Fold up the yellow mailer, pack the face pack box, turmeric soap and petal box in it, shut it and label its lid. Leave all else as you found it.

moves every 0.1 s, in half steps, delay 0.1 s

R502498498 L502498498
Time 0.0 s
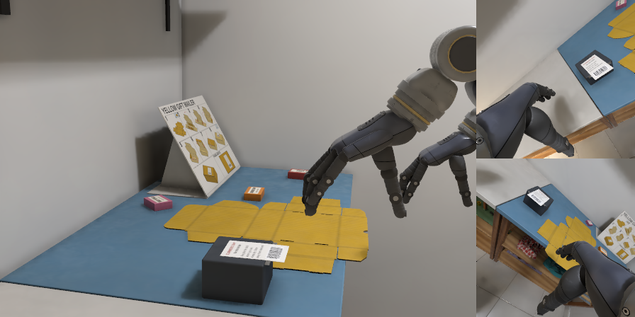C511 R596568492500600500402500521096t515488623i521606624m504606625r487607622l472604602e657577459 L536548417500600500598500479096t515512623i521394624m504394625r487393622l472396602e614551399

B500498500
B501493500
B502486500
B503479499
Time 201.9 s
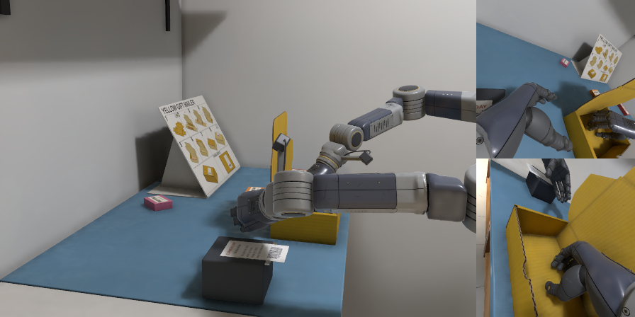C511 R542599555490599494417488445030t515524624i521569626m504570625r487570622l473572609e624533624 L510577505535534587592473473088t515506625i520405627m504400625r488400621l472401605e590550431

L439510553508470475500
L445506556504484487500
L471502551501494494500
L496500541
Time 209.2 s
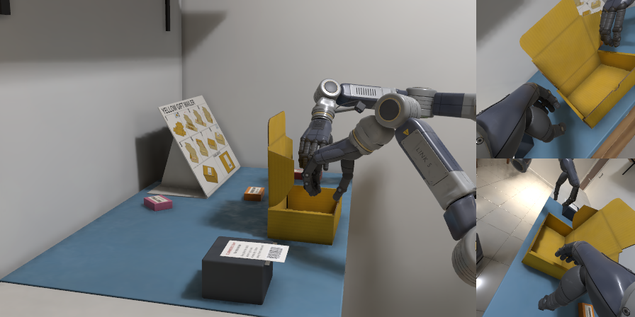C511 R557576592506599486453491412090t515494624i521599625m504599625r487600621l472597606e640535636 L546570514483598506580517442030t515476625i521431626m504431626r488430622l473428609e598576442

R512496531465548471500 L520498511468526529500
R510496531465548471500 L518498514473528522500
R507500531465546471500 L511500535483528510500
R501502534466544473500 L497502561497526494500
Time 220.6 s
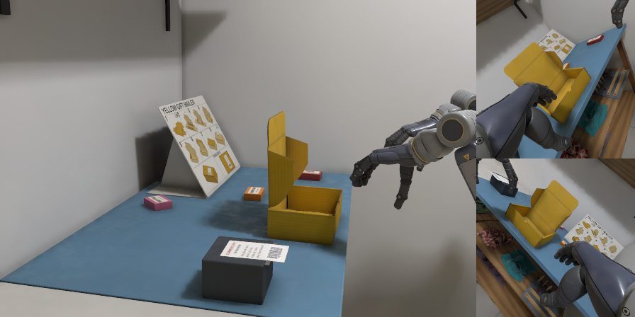C511 R618571596469595498405469495075t515501624i521592625m504592625r487593621l472594607e704590624 L575571522482595525557531424081t515501624i521406625m504405625r488405622l472404606e616595456

B504481429
B505480426
B505479423
B505479423
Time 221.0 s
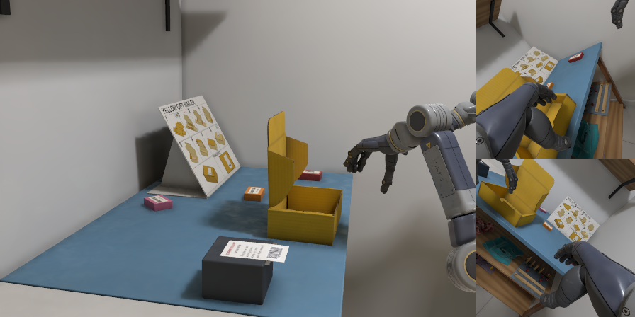C511 R638571618470595505406469516075t515501624i521592625m504592625r487593621l472594607e729590626 L580571555488595528539531413081t515501624i521406625m504405625r488405622l472404606e605595482

B504480424
B504481427
B504481431
B504483436
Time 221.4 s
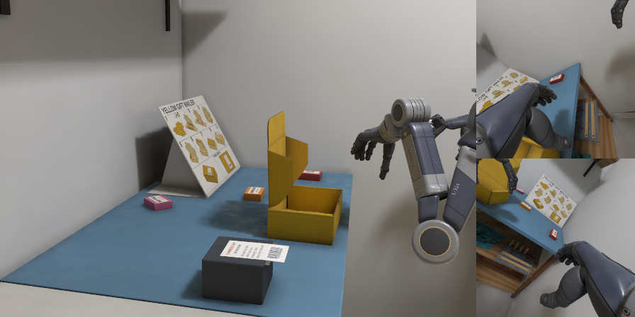C511 R664571635471595512412469537075t515501624i521592625m504592625r487593621l472594607e753590622 L593571588495595530518531406081t515501624i521406625m504405625r488405622l472404606e600595509

B504485442
B504487451
B503489460
B502492469
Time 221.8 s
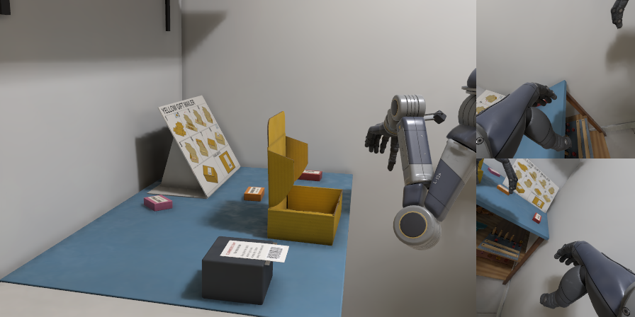C511 R685571644474595516420469551075t515501624i521592625m504592625r487593621l472594607e769590616 L607571609500595531502531405081t515501624i521406625m504405625r488405622l472404606e601595529

B501495479
B501497491
hold
hold
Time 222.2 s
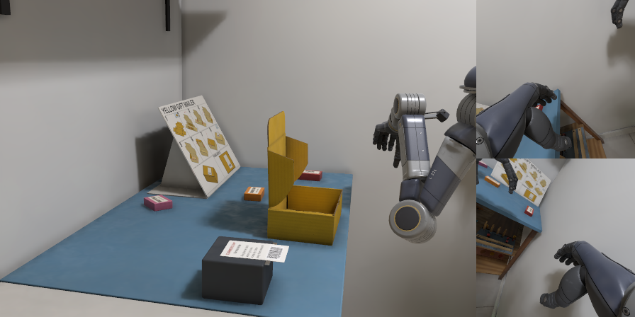C511 R692571645475595518423469556075t515501624i521592625m504592625r487593621l472594607e773590614 L612571615501595531497531405081t515501624i521406625m504405625r488405622l472404606e601595534

hold
hold
L477496525496504501500
L453490553492508501500
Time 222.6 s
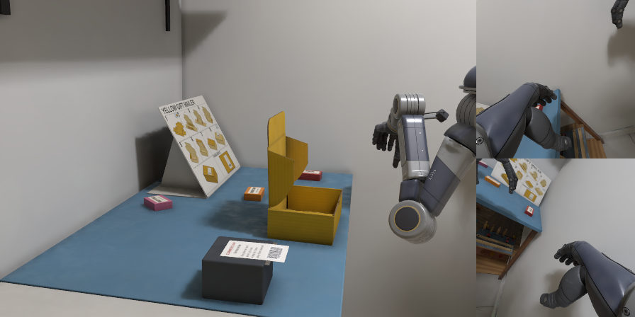C511 R691571645475595518423469555075t515501624i521592625m504592625r487593621l472594607e773590614 L611571615502595530496530405081t515501624i521406625m504405625r488405622l472404606e598593535

L434486574490510501500
L424484588488512504500
L420484592488514504500
L418486592488514504500e447422564
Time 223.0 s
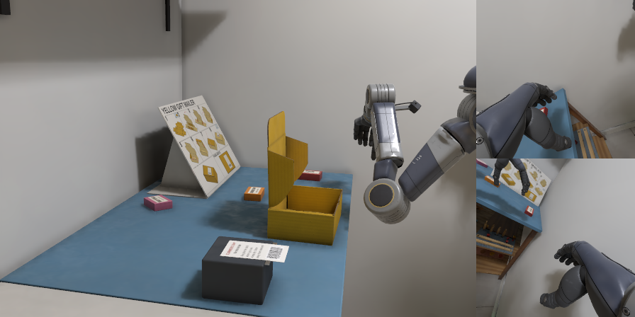C511 R691571646475595518423469556075t515501624i521592625m504592625r487593621l472594607e773590614 L596568633502598521487521403081t515501624i521406625m504405625r488405622l472404606e583578548

L418494592488512504500e459424566
L420506592488512504500e476432570
L424530588488512504500
L429552581490512503500
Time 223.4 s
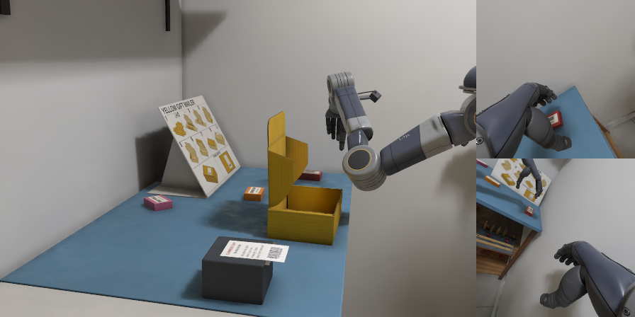C511 R691571645475595518423469556075t515501624i521592625m504592625r487593621l472594607e773590614 L575570656502600509476509403081t515501624i521406625m504405625r488405622l472404606e576563563

L436566572490510503500
L441568565493508505500
L448560558493508505500
L456548547494506503500
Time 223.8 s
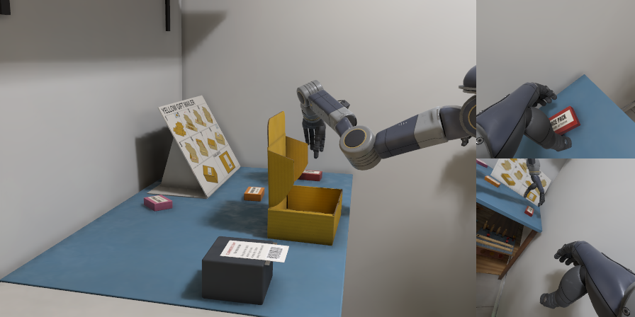C511 R691571645475595518423469556075t515501624i521592625m504592625r487593621l472594607e773590614 L563582669501600502470503405081t515501624i521406625m504405625r488405622l472404606e580554579

L476530528498504502500
L493512507
hold
L499500496500500502500
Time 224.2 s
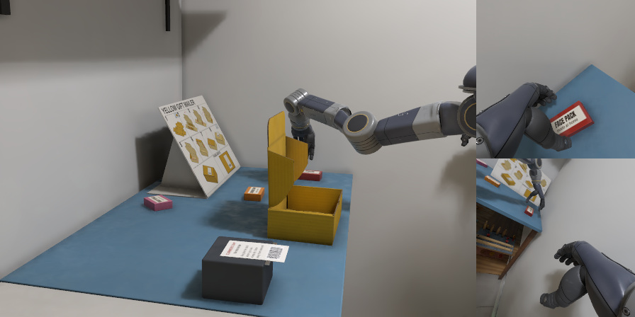C511 R691571646475595518423469556075t515501624i521592625m504592625r487593621l472594607e773590614 L559587675501600500467501406081t515501624i521406625m504405625r488405622l472404606e583550584

hold
hold
hold
hold
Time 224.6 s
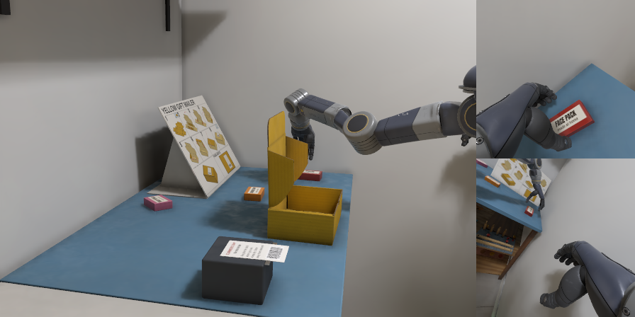C511 R691571645475595518423469556075t515501624i521592625m504592625r487593621l472594607e773590614 L558588675500600500467500406081t515501624i521406625m504405625r488405622l472404606e583550584

L505524493t500492500i500506500m500507500r500506500l500506502
L507548491t500487500i500512500m500512500r500511500l500511503
L505552493t500487500i500511500m500512500r500511500l500509502
L502540498t500490500i500511500m500511500r500511500l500507501
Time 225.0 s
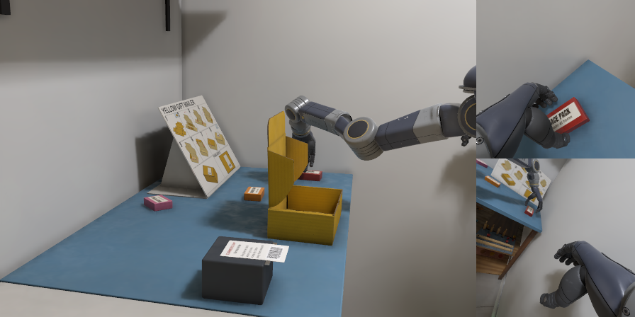C511 R691571645475595518423469556075t515501624i521592625m504592625r487593621l472594607e773590614 L559596674500600500467500406059t515490624i521416626m504416625r488415622l473413609e583555583

L502522498t500495500i500502500m500501500r500506500l500505500
Lt501489499i500504499m500501499r500504500l500505500
L502500498t501482497i500507499m500503499
Lt501481497i500508499r500503499
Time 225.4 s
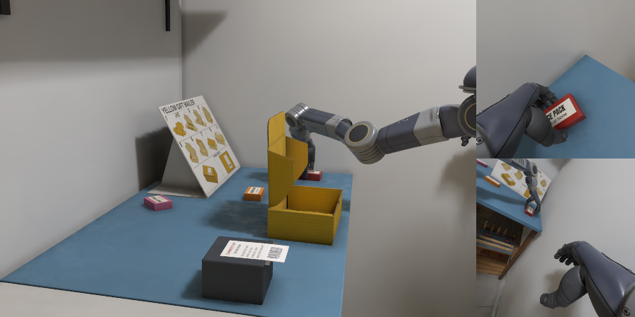C511 R691571645475595518423469556075t515501624i521592625m504592625r487593621l472594607e773590614 L559599674500600500467500406051t515485624i521419625m504419625r488420622l473419609e584556583

Lt501481497i500512499m500507499r500504499l500503500
Lt500481497l500504500
hold
Lt500482497i500511499
Lt500483497i500510499r500503500
Li500509499m500505500
L502494498t500484498
L501466496t499485498
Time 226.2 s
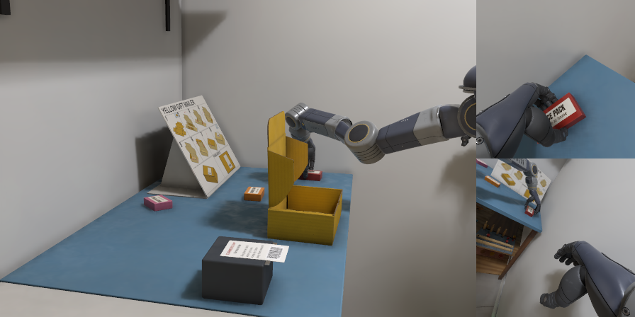C511 R691571645475595518423469556075t515501624i521592625m504592625r487593621l472594607e773590614 L559598674500600500467500406050t515485624i521420625m504420625r487420622l473423609e584556583

L505434493e487478492
L519418479506496499500t499486498i500508499m500504499e475494467
L535418461508494499500
L548424443510492499500t500487498i500507499
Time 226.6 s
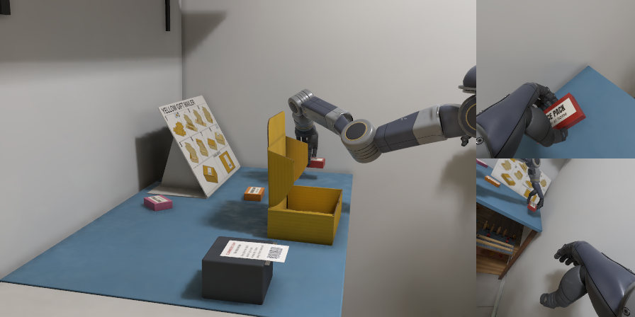C511 R691571645475595518423469556075t515501624i521592625m504592625r487593621l472594607e773590614 L563583670500600504470504405050t515485624i521420625m504420625r487420622l473423609e579556576

L557428433512490496500
L564436426512490496500
L569444419510490497500e495538436
L574462411506488497500e499538437
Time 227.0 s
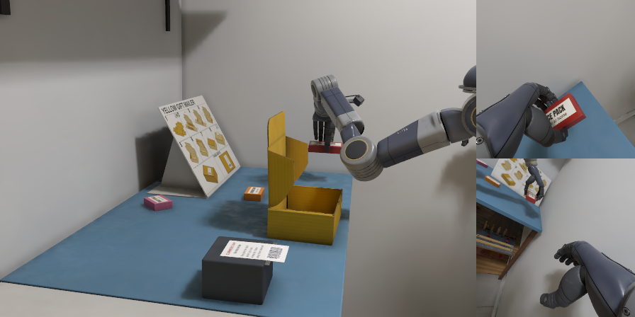C511 R691571645475595518423469556075t515501624i521592625m504592625r487593621l472594607e773590614 L577569654501599513477513403050t515486624i521420625m504420625r487421622l473423609e577565561

L577484404500488498500e508540440
L575500402493486497500e513538448
L573508401490486497500e514532454
L571514403486488500500e513526462
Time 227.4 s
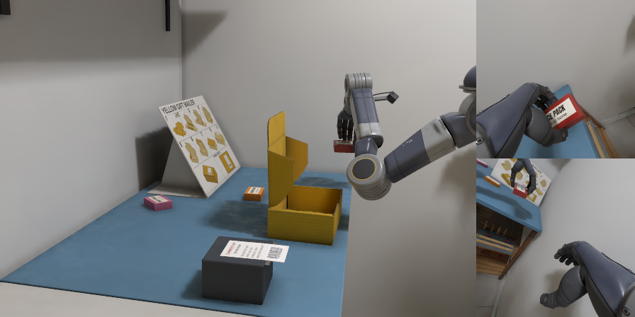C511 R691571645475595518423469556075t515501624i521592625m504592625r487593621l472594607e773590614 L593567632500599511488511401050t515486624i521420625m504420625r487421622l473424609e579574548

L569516405484488500500e510518468
L559512417486488498500e499502464
L547508435490490499500e486482460
L527506462e486480472
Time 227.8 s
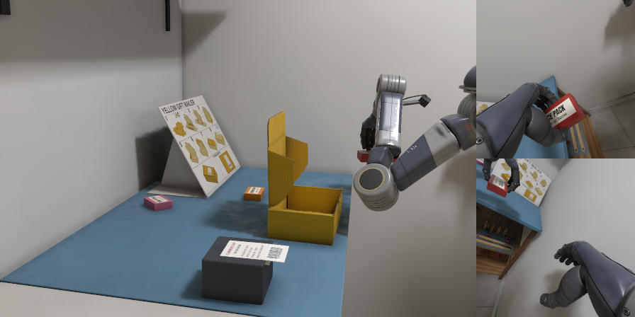C511 R691571645475595518423469556075t515501624i521592625m504592625r487593621l472594607e773590614 L606570614499600502497502400050t515486624i521420625m504420625r487421622l473424609e579575539

L510502484496500499500e492490489
hold
hold
hold
